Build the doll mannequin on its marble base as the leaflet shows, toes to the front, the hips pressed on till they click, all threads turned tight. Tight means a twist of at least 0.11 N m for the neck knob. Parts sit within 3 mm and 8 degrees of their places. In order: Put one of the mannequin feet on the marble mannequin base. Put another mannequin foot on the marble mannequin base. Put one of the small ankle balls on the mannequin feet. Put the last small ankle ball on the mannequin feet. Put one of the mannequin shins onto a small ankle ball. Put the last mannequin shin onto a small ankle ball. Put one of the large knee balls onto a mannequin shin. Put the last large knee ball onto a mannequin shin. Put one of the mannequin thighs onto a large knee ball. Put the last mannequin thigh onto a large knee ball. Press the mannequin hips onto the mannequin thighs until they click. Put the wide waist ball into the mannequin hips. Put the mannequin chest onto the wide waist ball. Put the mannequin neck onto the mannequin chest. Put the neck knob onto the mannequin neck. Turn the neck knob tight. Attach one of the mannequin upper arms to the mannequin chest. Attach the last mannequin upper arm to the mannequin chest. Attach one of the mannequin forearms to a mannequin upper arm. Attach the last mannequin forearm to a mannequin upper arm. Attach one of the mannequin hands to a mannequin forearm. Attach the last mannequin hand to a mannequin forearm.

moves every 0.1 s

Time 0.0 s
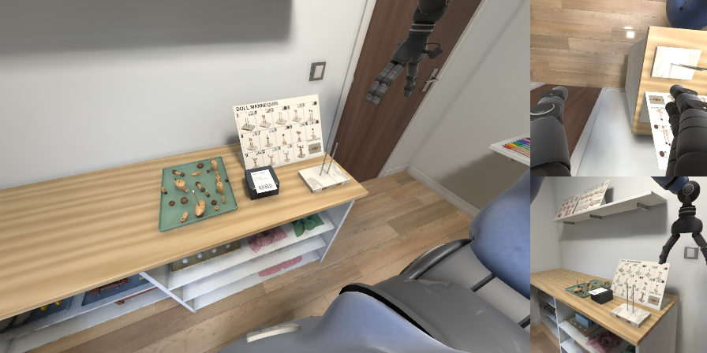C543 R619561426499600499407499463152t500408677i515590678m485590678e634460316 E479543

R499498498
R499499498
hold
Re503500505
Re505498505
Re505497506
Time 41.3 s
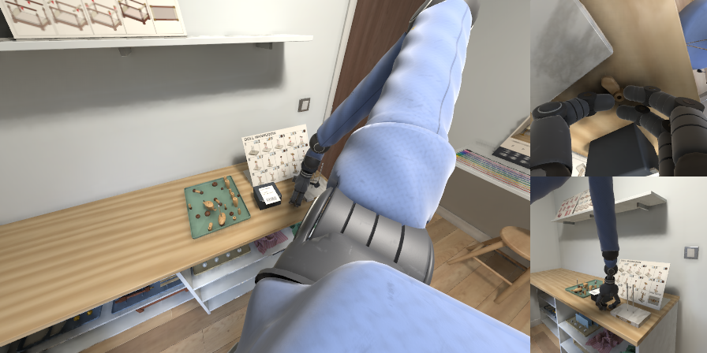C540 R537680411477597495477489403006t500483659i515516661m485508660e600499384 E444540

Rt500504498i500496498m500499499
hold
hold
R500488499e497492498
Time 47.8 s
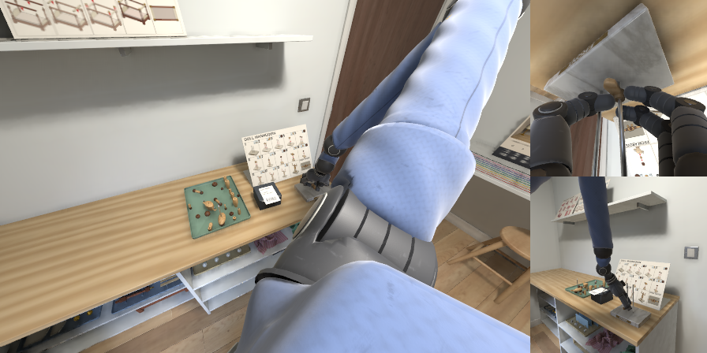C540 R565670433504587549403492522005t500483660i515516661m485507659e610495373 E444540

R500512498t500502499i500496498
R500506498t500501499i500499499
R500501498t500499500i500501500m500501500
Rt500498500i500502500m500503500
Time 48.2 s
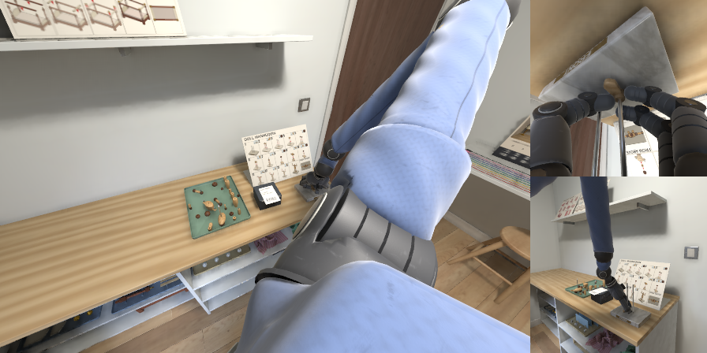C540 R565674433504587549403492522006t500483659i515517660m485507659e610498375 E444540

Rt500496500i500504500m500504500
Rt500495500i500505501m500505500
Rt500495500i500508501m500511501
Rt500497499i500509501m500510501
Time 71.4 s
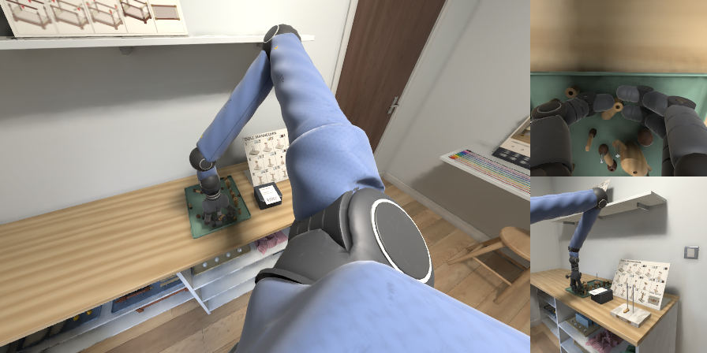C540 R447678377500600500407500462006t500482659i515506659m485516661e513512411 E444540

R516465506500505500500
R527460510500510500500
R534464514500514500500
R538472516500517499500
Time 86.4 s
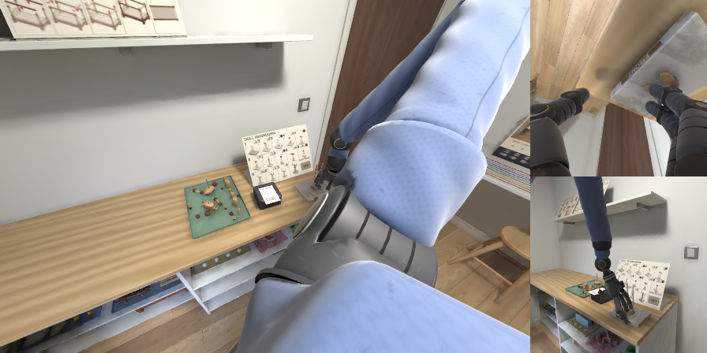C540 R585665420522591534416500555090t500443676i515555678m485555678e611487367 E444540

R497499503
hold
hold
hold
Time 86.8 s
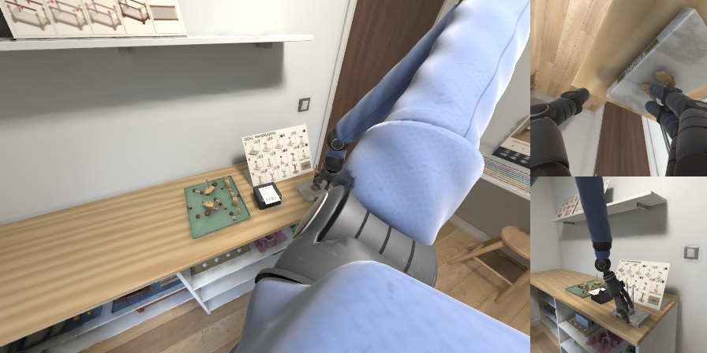C540 R584665421523591536416500554090t500443676i515555678m485555678e610487368 E444540

hold
R500499498
R501499498
hold
hold
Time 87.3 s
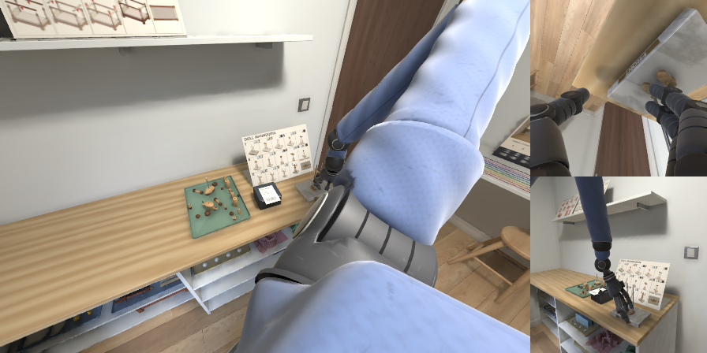C540 R584665421523591536416500554090t500443676i515555678m485555678e610487368 E444540

hold
R500502497
R502505495
R504504496
R505501498
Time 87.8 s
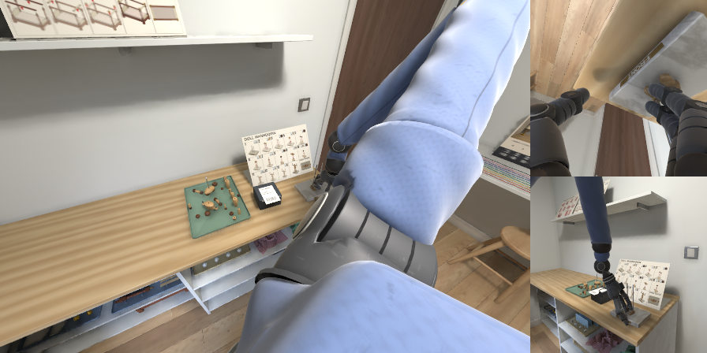C540 R585667420523591536416500554090t500443676i515555678m485555678e611488368 E444540

R504499498
hold
R499498499
R497498499
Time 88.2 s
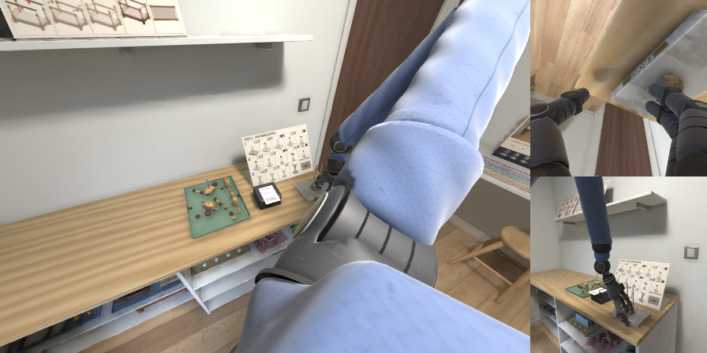C540 R586667420523591536416500554090t500443676i515555678m485555678e611488368 E444540

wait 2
R500499499
hold
R500498499
R498492501500498500500
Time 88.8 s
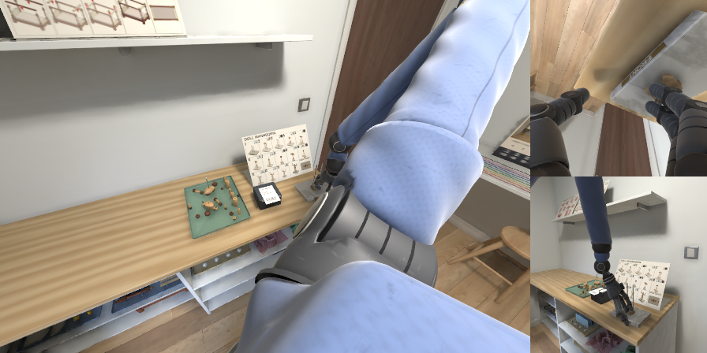C540 R586667420523591536416500554090t500443676i515555678m485555678e611488368 E444540

R496488502500496500500
R497491501
hold
hold
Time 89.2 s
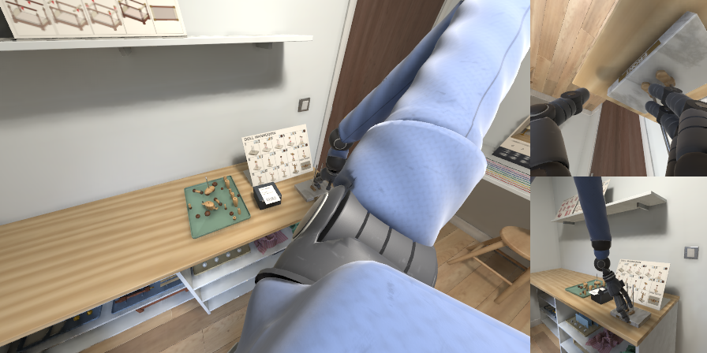C540 R585664421522591536414500551090t500443676i515555678m485555678e611486366 E444540

hold
R501503498
R502507497
R505506497
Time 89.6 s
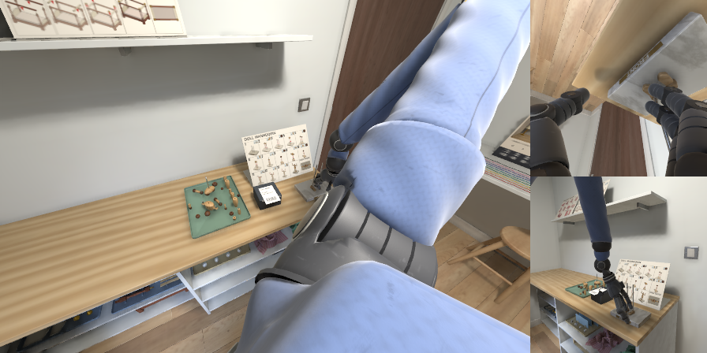C540 R585666420522591536414500551090t500443676i515555678m485555678e611487367 E444540

R507502497
hold
hold
R499498499
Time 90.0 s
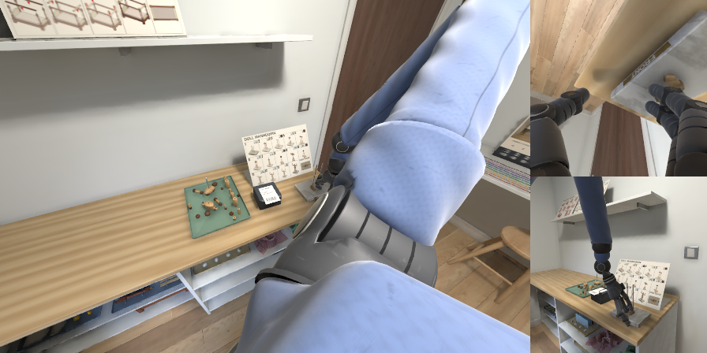C540 R587667420521591536414500551090t500443676i515555678m485555678e611487367 E444540

R498498499
R498499499
hold
hold
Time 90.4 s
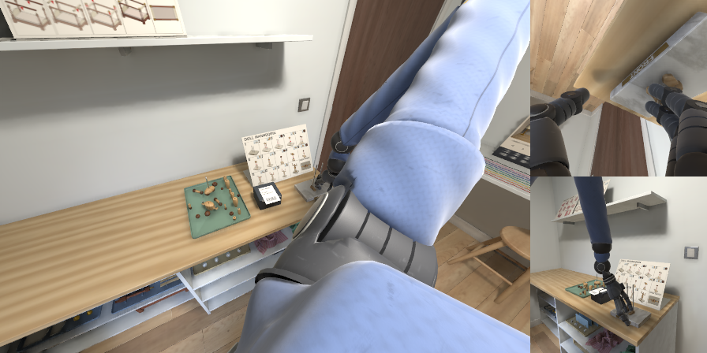C540 R586667420521591536414500551090t500443676i515555678m485555678e611488367 E444540

hold
R496501502
R494504505
R499505503
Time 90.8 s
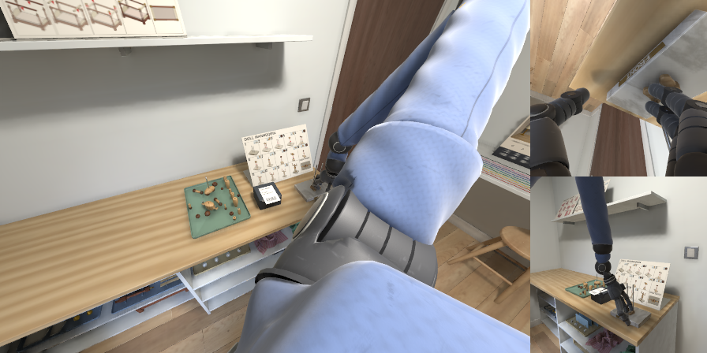C540 R585668422521591536414500551090t500443676i515555678m485555678e611489369 E444540

R505503499
R505500498
hold
R499498499
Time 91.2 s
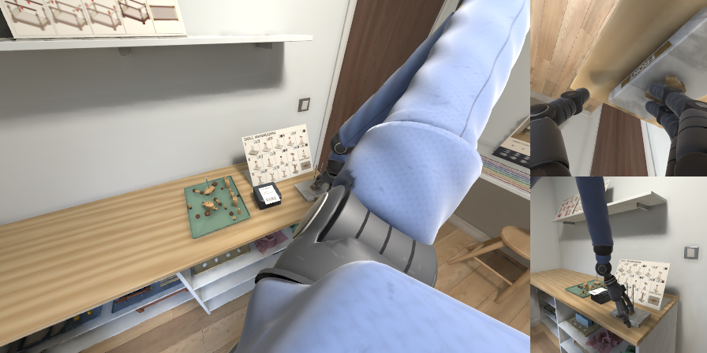C540 R586669421521591536414500551090t500443676i515555678m485555678e611490369 E444540

R497499499
hold
hold
hold
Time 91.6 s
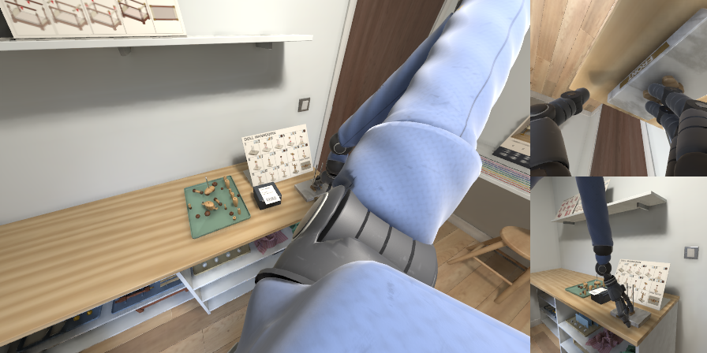C540 R586669421521591536414500551090t500443676i515555678m485555678e611490369 E444540

R499487499t500509500i500491500m500491500
R499474499t500512495i500488495m500488495
R499458498t500512493i500488493m500488493
R500446498t500511488i500487484m500487484
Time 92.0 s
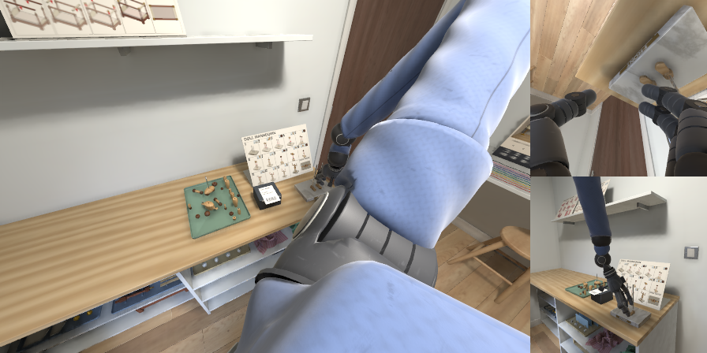C540 R585656421522591537414500551064t500456671i515542672m485542672e611481362 E444540

R500439499t500513486i500488486m500488486
R497440499t500511490i500489491m500489491
R483449501499497501500i500490497m500490497
R466463503499493501500i500488499m500488499
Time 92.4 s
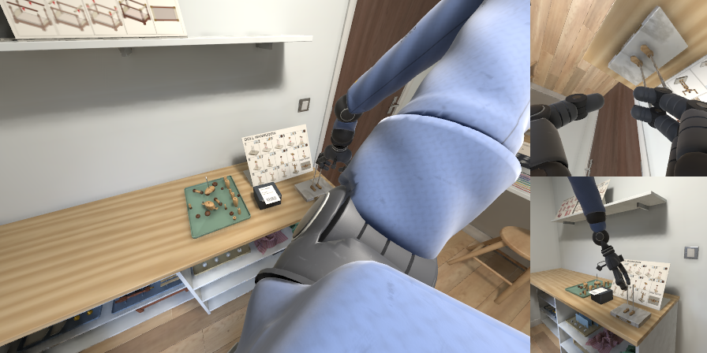C540 R580632422520591537412500548036t500469659i515528660m485528660e608464347 E444540

R452482505498487501500t500502500i500494500m500494500
R443498505496482501500t500505500i500495500m500495500
R440508505496479501500t500507500i500497500m500497500e495515526
R440510505496476501500e496518527
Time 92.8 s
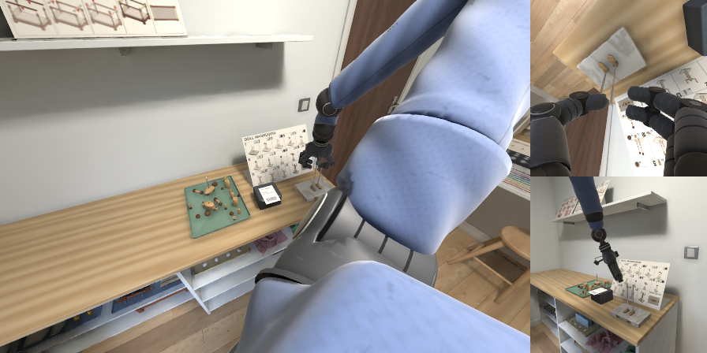C540 R556632424509593536402501521024t500474659i515521660m485521660e604464352 E444540

R440510504495473501500t500504500e498521527
R440510503494471501500t500504500i500499500e497523529
R441511504494470501500t500500499m500499500e494524531
R441511505495469500500t500501498i500498499m500498499
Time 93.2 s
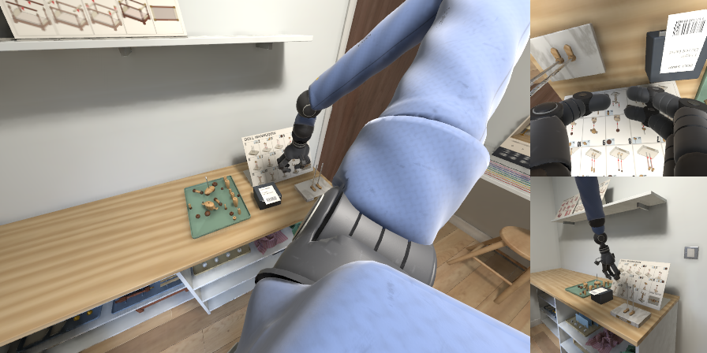C540 R532637426496596529402501482020t500477659i515520660m485520660e600473364 E444540

R441511505495467499500t500501500i500499500m500499500
R441511505495467498500t500503499i500498499m500499499
R447510504495471498500m500499500e479526535
R453508503496474498500t500501501i500501501m500501501e476523531
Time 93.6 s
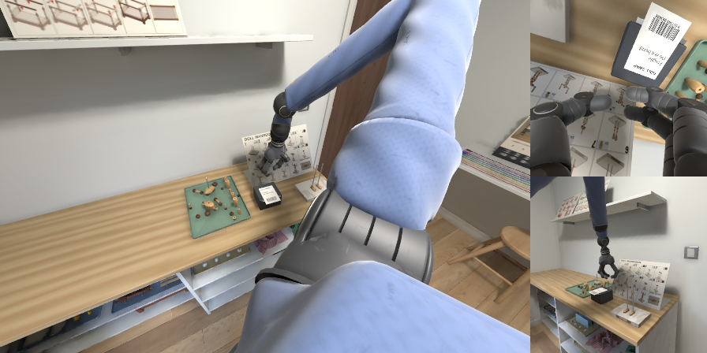C540 R504643428488598515424501435016t500479657i515518659m485518659e592484380 E444540

R458506502497476498500t500500501m500501501e480527529
R462506502498479498500e484530527
R466505502498482498500i500501500e483528525
R467506502498483498500e485533525
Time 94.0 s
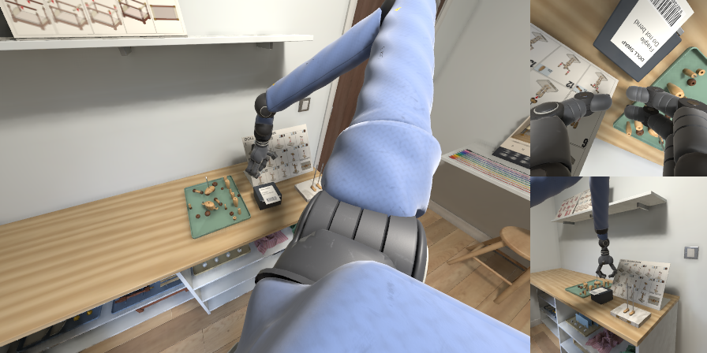C540 R488646429488599507449500414018t500479658i515520660m485519660e583494391 E444540

R468505502499484498500e489538524
R472504501499486498500e487535521
R475503501500488498500e484525517
R475503501500488498500e475511514
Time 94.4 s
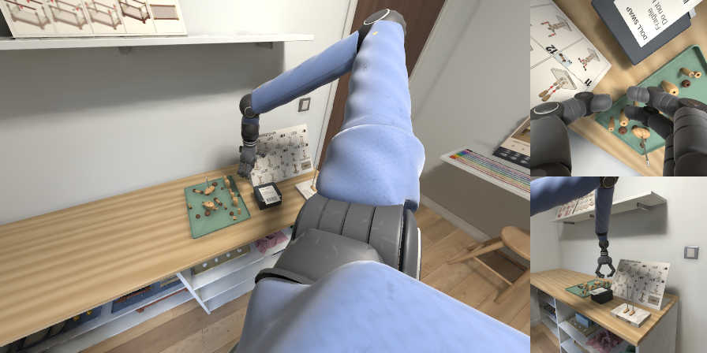C540 R476649430491599504468500405018t500479658i515520660m485519660e576507400 E444540

R474503501500487498500
R471504501500487498500
R469506501500486498500
R468507501500486498500
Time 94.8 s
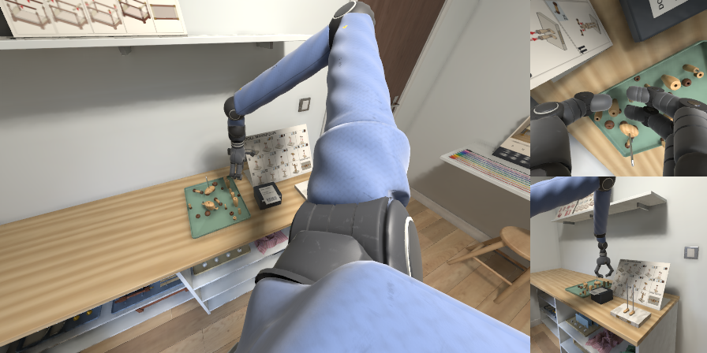C540 R463652431494600501489501401018t500479658i515520660m485519660e557503404 E444540

R467508501500486498500
R462511502500485498500
R458515502500484498500
R458524502500485498500
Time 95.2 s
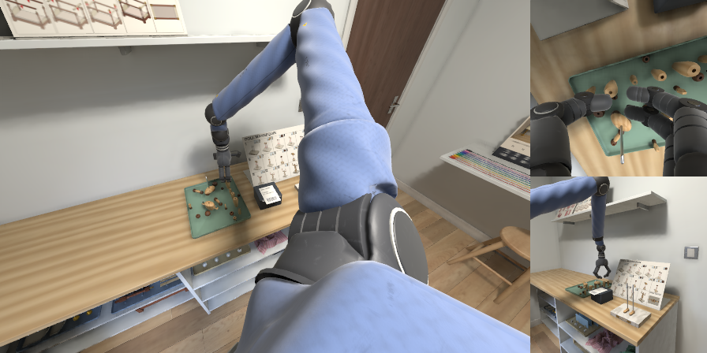C540 R446659432499600500512500401018t500479658i515520660m485519660e531500407 E444540

R460533502501487498500
R472534501501491499500
R487527500
R498515500
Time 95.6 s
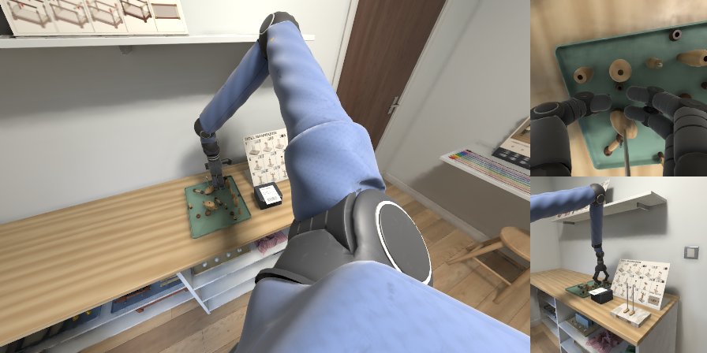C540 R436673433501600500523500403018t500479658i515520660m485519660e511507408 E444540

R501504499
hold
hold
R500505498
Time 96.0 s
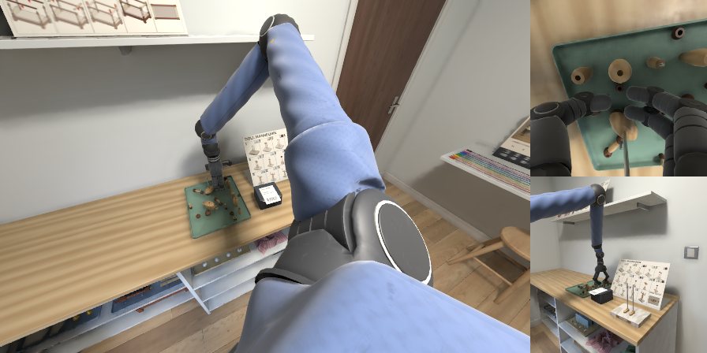C540 R435674433500600500523500403018t500479658i515520660m485519660e510508409 E444540

R501511498
R501513498
R500510499
R500505498
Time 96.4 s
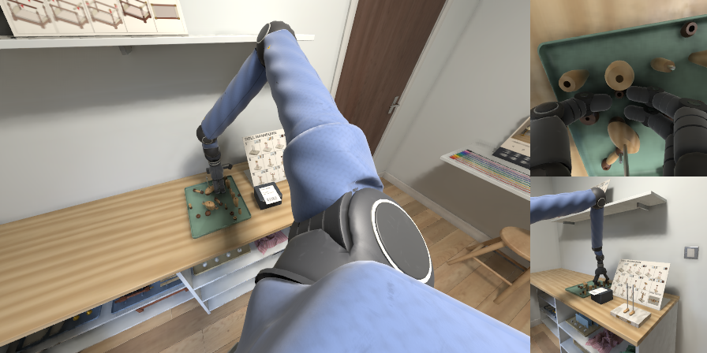C540 R436679433501600500523500403018t500479658i515520660m485519660e508511409 E444540

hold
hold
R501498499t500504500i500496500m500496500
Rt500505500i500495500m500495500
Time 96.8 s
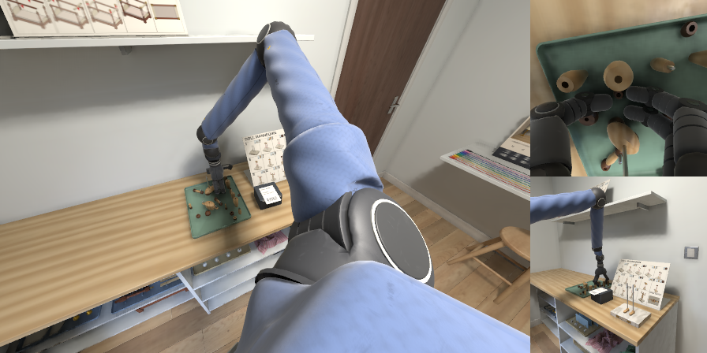C540 R436680433500600500523500403014t500481658i515518660m485518660e508512410 E444540

Ri500495500m500495500
R500498499t500504500i500495500m500495500
Rt500503500i500495500m500495500
Rt500498500i500500499m500495500
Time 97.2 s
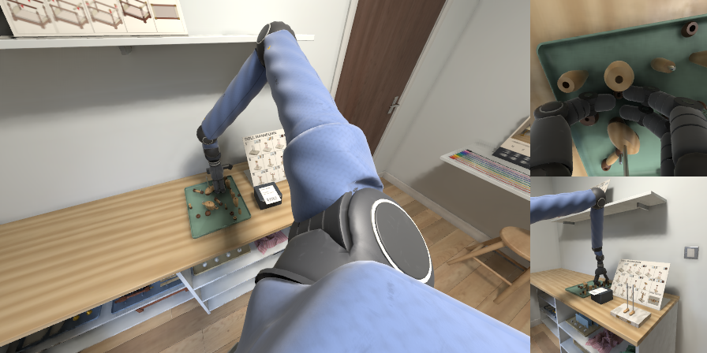C540 R436679433500600500523500403006t500484659i515515661m485512660e508512410 E444540

Ri500500499m500495500
Rt500502499i500498499m500500499
Rt500504499i500497499m500500499
Rt500504499
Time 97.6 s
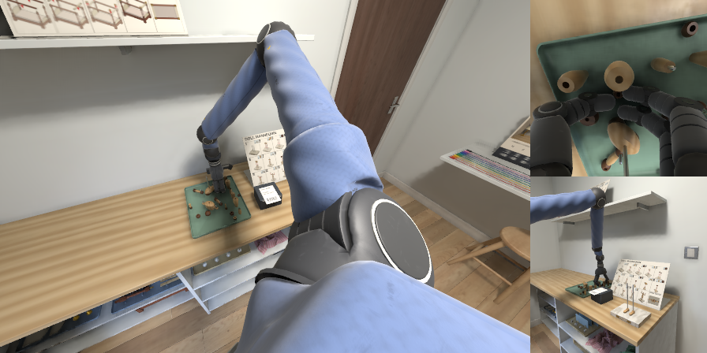C540 R436679433500600500523500403005t500484659i515514660m485510660e508512410 E444540

Ri500496499
hold
Ri500496498
Rt500502499i500497499
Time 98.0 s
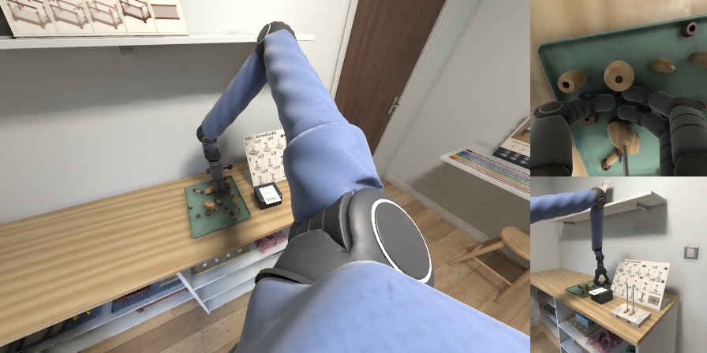C540 R436679433500600500523500403005t500484659i515514661m485509660e508512410 E444540

Rt500501500i500499500
Rt500499500i500501500m500501500
Rt500498500i500503500m500503500
Rt500496500i500504500m500504500
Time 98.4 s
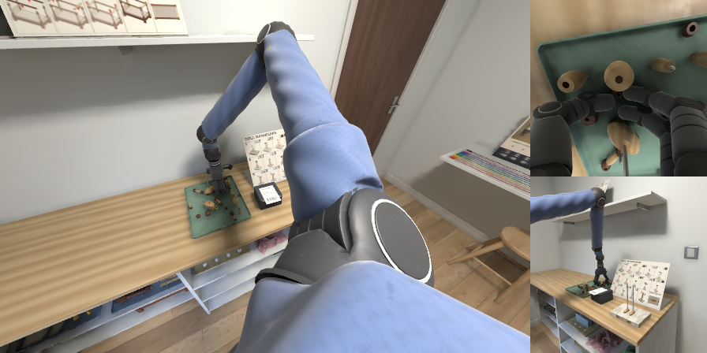C540 R436679433500600500523500403008t500483659i515516661m485511659e508512410 E444540

Rt500496500i500504500m500508500
hold
Ri500501499
hold
hold
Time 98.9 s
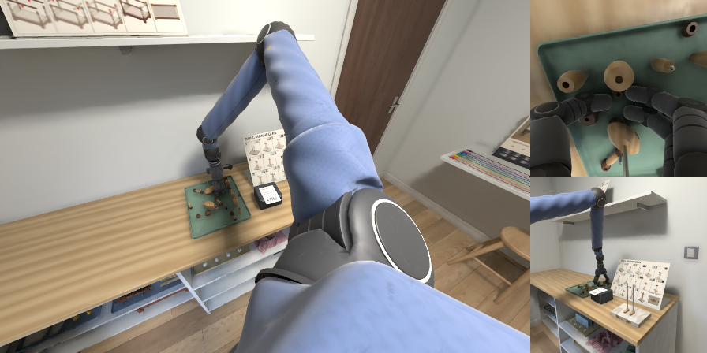C540 R436679433500600500523500403016t500479659i515519660m485518660e508512410 E444540

hold
R501498499
R502498499t500500499
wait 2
Rt500505500i500496500m500496500
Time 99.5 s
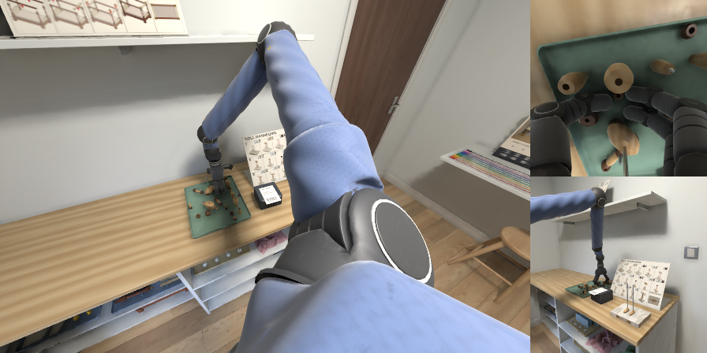C540 R436679433500600500523500403016t500480658i515519660m485518660e509512410 E444540

Ri500495500
Ri500495500m500496500
Rt500504500i500495500m500496500
Rt500499500i500500499m500496501
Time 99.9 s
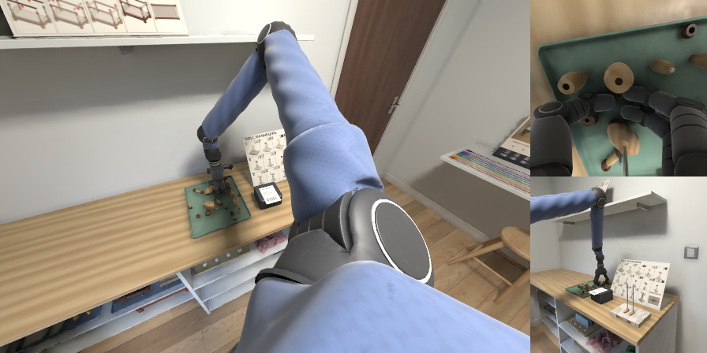C540 R436679433500600500523500403008t500484659i515515661m485514660e509512410 E444540

Ri500500499m500496500
Rm500495500
Rt500501500m500500499
Rt500503498i500498499m500500499
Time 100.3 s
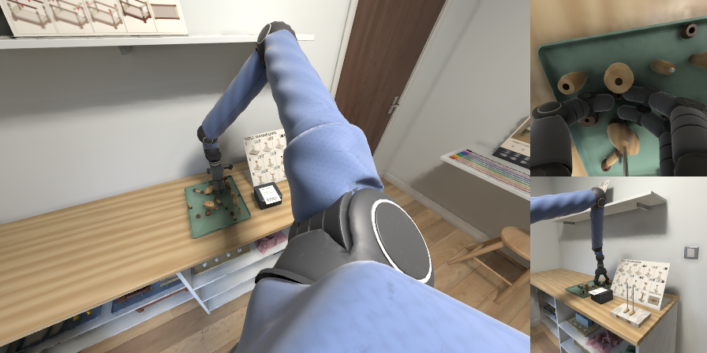C540 R436679433500600500523500403006t500483659i515515660m485509660e509512410 E444540

Rt500504500i500497500m500497500
Rt500501500i500499500m500500501
Rt500502499i500498499m500499500
hold
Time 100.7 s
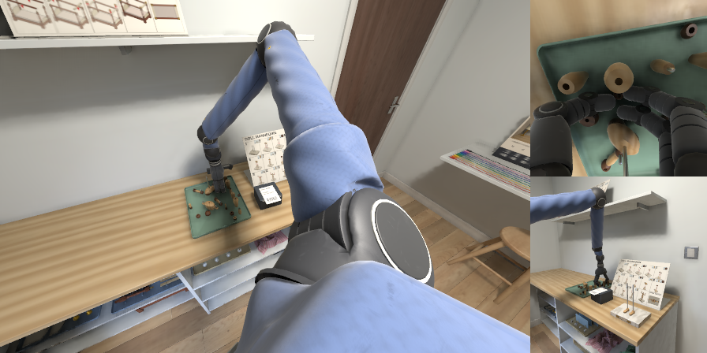C540 R436679433500600500523500403005t500484659i515515661m485509660e509512410 E444540

Rt500503498i500496498m500498499
hold
Rt500503499
hold
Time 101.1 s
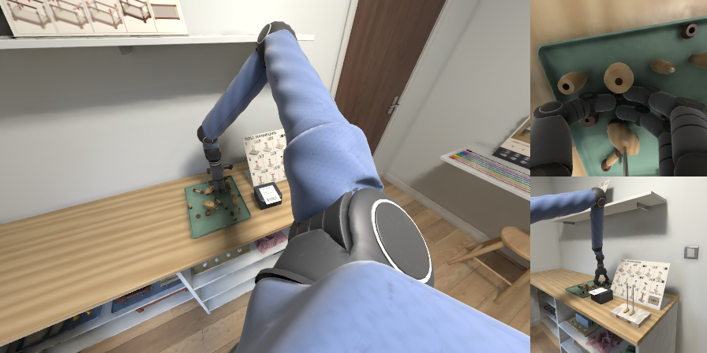C540 R436679433500600500523500403004t500484659i515515660m485507659e509512410 E444540

hold
hold
hold
hold
hold
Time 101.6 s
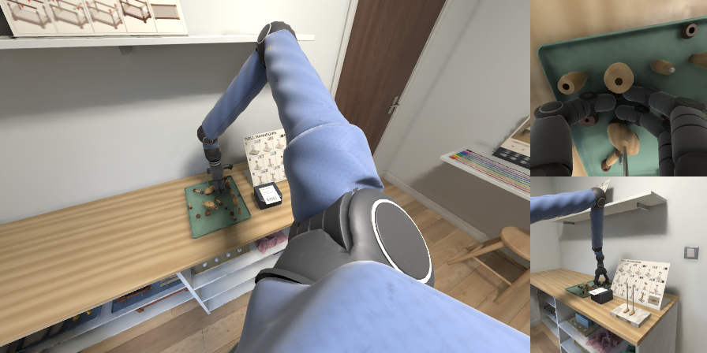C540 R436679433500600500523500403004t500485659i515515660m485507659e509512410 E444540

R500487499
R500474499
R504460498
R511452498
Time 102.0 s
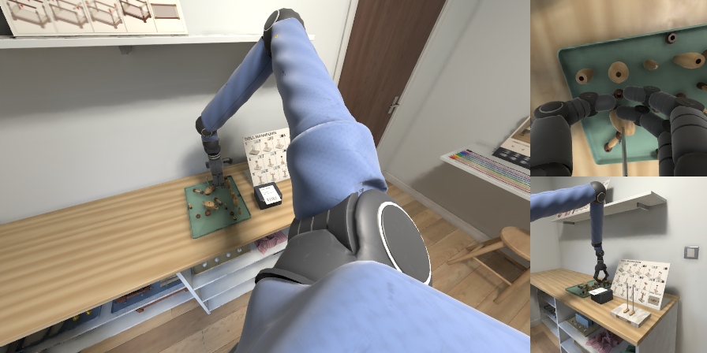C540 R437670433500600500523500403004t500485659i515515660m485507659e513505408 E444540

R527455499500499500500
R543464500500498499500
R553473501500497499500
R557479500500497499500
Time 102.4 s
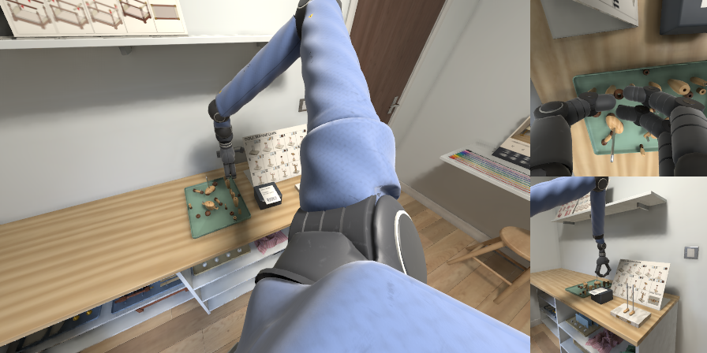C540 R456652433499600501526501404004t500485659i515515660m485507659e534496405 E444540

R556484499499497499500
R553487499499497498500
R550490500500496498500e538496491
R548490500501496498500e533491488
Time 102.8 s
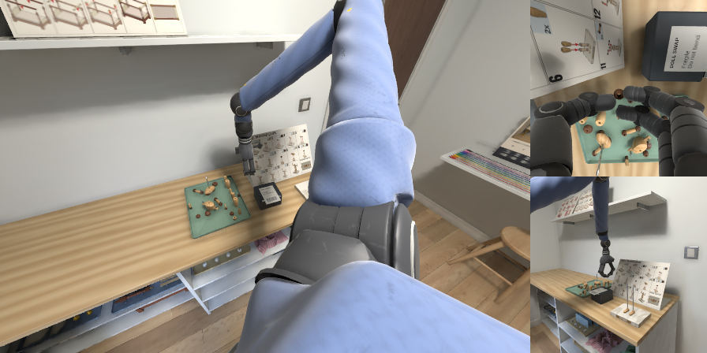C540 R478648434499600501532501405004t500485659i515515660m485507659e557493400 E444540

R548490499500497498500e532491487
R548490499500497499500e534494486
R548490500500496499500
R549490500500496498500
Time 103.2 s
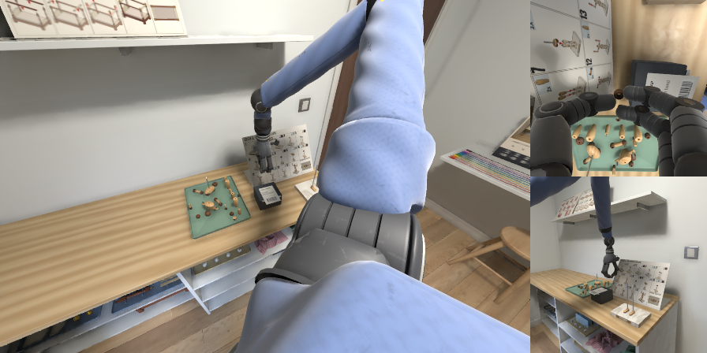C540 R499644434500600501537501407004t500485659i515515660m485507659e574489392 E444540

R551489500500496498500
R553488499500496499500
R556488499500496499500e522482475
R558488500501495498500
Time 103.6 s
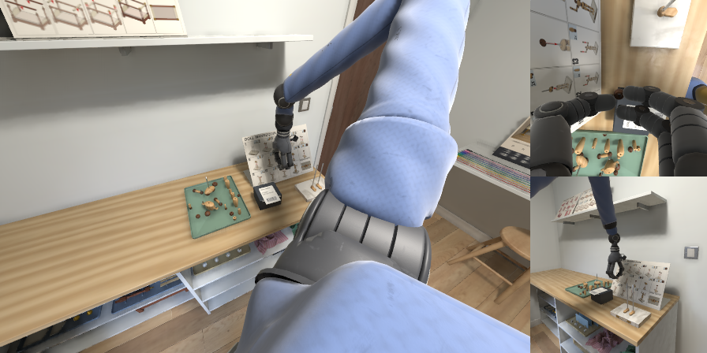C540 R523639435501600501543501410004t500485659i515515660m485507659e586481381 E444540

R558487499501496498500
R558487499500496499500
R559488500500496499500
R558488500500497499500
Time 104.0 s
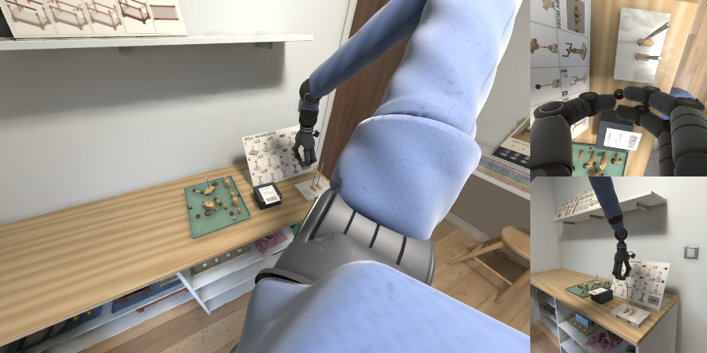C540 R549634435501600502548501413004t500485659i515515660m485507659e595472368 E444540

R556488499500497499500
R549489499
R536491499500499499500e504494491
R522494499500499499500e500497497
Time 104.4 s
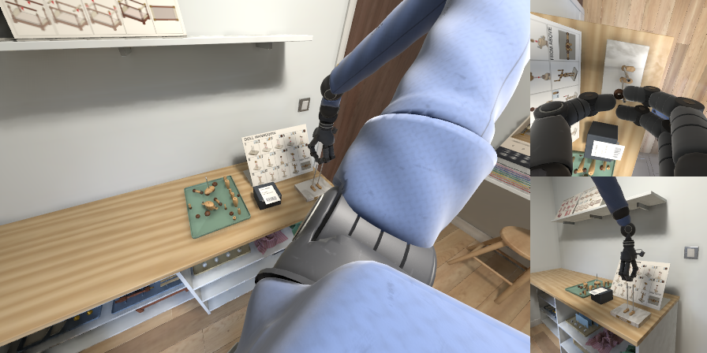C540 R567631436502600502551501414004t500485659i515515660m485507659e599467359 E444540

R509497499e500501502
Re500503504
hold
hold
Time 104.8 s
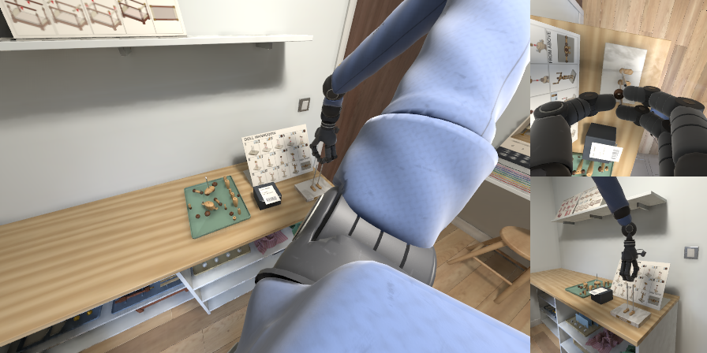C540 R569631436502600502551501414004t500485659i515515660m485507659e599466359 E444540

hold
R506501497499500502500
R511503495498500503500
R509504496498500502500
